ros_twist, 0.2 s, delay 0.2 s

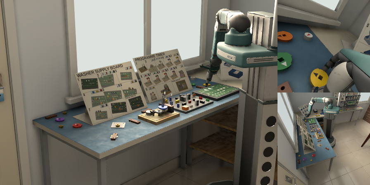R -63 -630 795, 20 -12 -97, -51 -86 0, 29, tips 15 16 124, 15 76 125, 6 44 71. Base. Camera 1108 1939 1625, -24 -92 -31, -97 25 -1

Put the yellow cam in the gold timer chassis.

twist: {linear: {x: 0.003, y: -0.001, z: 0.003}, angular: {x: 0.18, y: 0.47, z: 0.72}}
gripper: {position: 0.015}
thumb: {thumb_x: 0.000, thumb_y: 0.000, thumb_z: 0.000}
index: {index_x: 0.000, index_y: 0.000, index_z: 0.000}
middle: {middle_x: 0.000, middle_y: 0.000, middle_z: 0.000}
cmd_vel: {linear: {x: 0.000, y: 0.000}, angular: {z: 0.00}}
